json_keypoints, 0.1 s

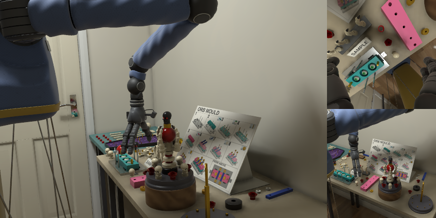R 491 -43 122, -2 -1 -100, -68 -73 2, 152, tips 0 -116 160, 15 114 162, -15 115 162. Base. Camera 50 -1443 505, 37 92 -15, 92 -38 -5
{"arm": {"points": [493.9, -42.4, 241.7, 550.2, 19.5, 120.0, 432.5, -106.3, 123.6], "thumb": [0.0, -115.6, 159.6], "index": [15.2, 114.2, 162.3], "middle": [-15.2, 114.8, 162.3]}, "base": [0.0, 0.0, 0.000]}

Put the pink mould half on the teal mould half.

{"arm": {"points": [501.0, -95.8, 233.7, 575.0, -55.4, 112.4, 423.4, -137.3, 115.1], "thumb": [0.0, -116.0, 159.3], "index": [15.2, 115.0, 161.6], "middle": [-15.2, 115.0, 162.1]}, "base": [-0.1, 0.0, 0.000]}
